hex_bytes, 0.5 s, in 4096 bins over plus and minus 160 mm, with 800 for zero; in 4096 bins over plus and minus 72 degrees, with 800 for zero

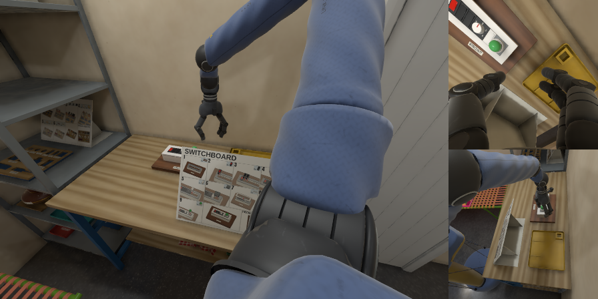R -63 445 736, -1 100 0, 90 1 44, 69, tips 0 -47 177, 15 45 178, -15 45 178. Head -58 36. Camera 648, 0 59 81, 100 0 0

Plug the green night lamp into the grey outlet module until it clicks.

done
